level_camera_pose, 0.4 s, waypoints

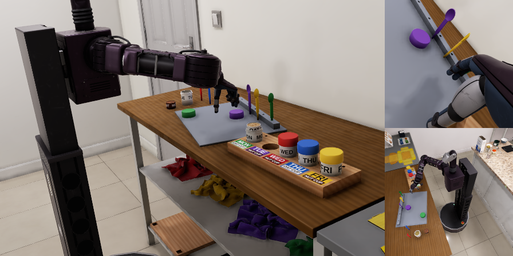R 78 437 1408, -1 100 -1, 78 1 62, 75, tips 12 -4 105, 20 83 105, 5 83 105, -8 34 55, -18 33 48. Base. Camera 549, -3 34 94, 100 9 0
R519609602499600499578501562075t500500500i500500500m500500500r500500500l500500500 B500500500

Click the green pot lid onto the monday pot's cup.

R500610637500600500553500585076l500500501
